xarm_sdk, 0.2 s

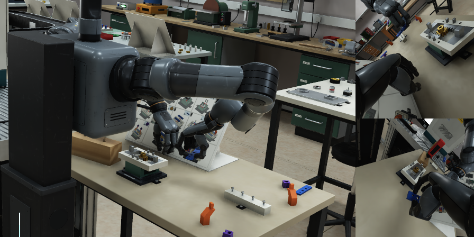R 350 -159 105, 2 1 -100, -19 98 0, 8, tips 17 29 107, 25 61 109, 6 45 63, -14 42 56. L 445 60 45, 0 0 -100, 9 100 0, 19, tips 17 -29 123, 25 -64 125, 6 -64 125, -13 -41 67. Base. Camera -893 -1221 734, 71 64 -29, 69 -72 8
right.set_servo_cartesian([350.2, -158.7, 105.2, 179.9, 1.0, -168.8])
right.set_gripper_position(68)
right.move_thumb(16.5, 29.0, 107.5)
right.move_index(25.2, 61.2, 109.2)
right.move_middle(5.6, 44.9, 62.9)
right.move_ring(-13.5, 42.5, 56.4)
left.set_servo_cartesian([444.7, 60.0, 45.4, 179.7, 0.0, 174.9])
left.set_gripper_position(164)
left.move_thumb(16.9, -29.2, 123.3)
left.move_index(25.1, -64.0, 124.7)
left.move_middle(5.6, -64.4, 124.9)
left.move_ring(-13.1, -40.5, 66.5)
base.move(0.0, 0.0, 0.0)

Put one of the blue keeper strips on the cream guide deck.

right.set_servo_cartesian([331.9, -114.5, 113.1, 179.8, 1.0, -154.3])
right.set_gripper_position(0)
right.move_thumb(19.3, 44.1, 100.8)
right.move_index(24.3, 45.5, 99.8)
right.move_middle(5.6, 45.0, 62.8)
right.move_ring(-13.4, 42.5, 56.3)
left.set_servo_cartesian([444.7, 60.3, 45.6, 179.8, 0.0, 175.0])
left.set_gripper_position(168)
left.move_thumb(17.0, -28.8, 123.1)
left.move_index(24.7, -64.6, 124.7)
left.move_middle(5.6, -64.3, 125.0)
left.move_ring(-13.3, -40.7, 66.6)
